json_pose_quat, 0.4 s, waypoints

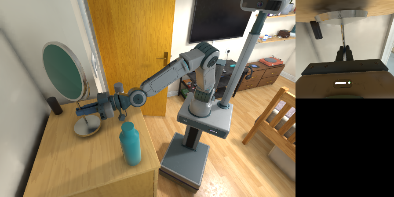R 695 -373 100, 72 -69 -6, 69 72 0, 7. Camera 902 44 481, -66 -38 -64, -48 88 -2
{"arm": {"position": [0.695, -0.373, 0.100], "rotation": [0.636, 0.272, 0.675, -0.257], "gripper": 0.007}}

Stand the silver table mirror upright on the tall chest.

{"arm": {"position": [0.694, -0.373, 0.091], "rotation": [0.636, 0.272, 0.675, -0.258], "gripper": 0.000}}
